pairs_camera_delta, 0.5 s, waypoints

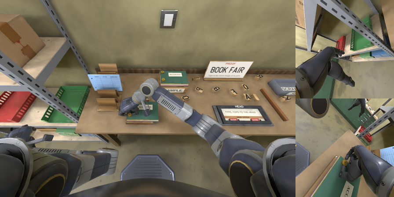R -102 95 627, 0 56 83, -99 13 -9, 13, tips 18 28 106, 17 67 109, 6 45 70, -10 42 62, -22 40 57. L -543 200 519, -34 58 74, 51 78 -37, 96, tips 15 12 123, 21 -106 124, 4 -106 125, -13 -107 122, -28 -104 102. Base. Head 0 56. Camera 628, 0 -56 -83

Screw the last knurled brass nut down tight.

R: position x=-1 y=+0 z=+0 grip=-8 thumb thumb_x=-1 thumb_y=+4 thumb_z=+0 index index_x=+1 index_y=-7 index_z=-2 middle middle_x=+0 middle_y=-1 middle_z=+5 ring ring_x=+0 ring_y=-2 ring_z=+4 little little_x=+1 little_y=-1 little_z=+3 | L: position x=+0 y=+0 z=+0
